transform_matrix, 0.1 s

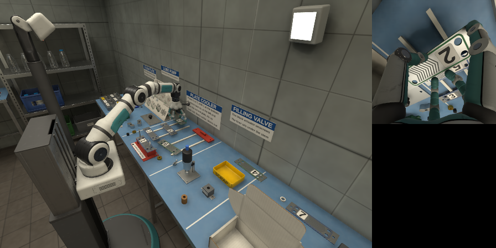R 668 381 94, 1 -1 -100, -99 -13 0, 50, tips 0 -32 146, 89 -29 145, 18 28 146, -18 28 146, -100 -33 140. Base. Camera 153 -788 786, 39 77 -51, 89 -46 0
matrix: 0.127 -0.992 0.005 0.668 -0.992 -0.127 -0.006 0.381 0.007 -0.004 -1.000 0.094; gripper: 0.050; thumb: 0.000 -0.032 0.146; index: 0.089 -0.029 0.145; middle: 0.018 0.028 0.146; ring: -0.018 0.028 0.146; little: -0.100 -0.033 0.140
base: 0.000 0.000 0.000

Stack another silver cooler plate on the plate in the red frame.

matrix: 0.032 -0.999 0.019 0.665 -0.999 -0.032 0.004 0.380 -0.004 -0.019 -1.000 0.116; gripper: 0.035; thumb: 0.000 -0.023 0.142; index: 0.090 -0.029 0.145; middle: 0.015 0.021 0.143; ring: -0.015 0.021 0.143
